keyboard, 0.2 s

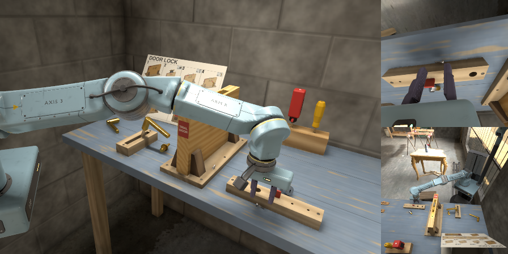R 192 433 538, 2 100 3, -87 0 49, 35. Base. Camera 486, 2 42 91, 100 -5 0

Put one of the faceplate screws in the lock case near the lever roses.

-
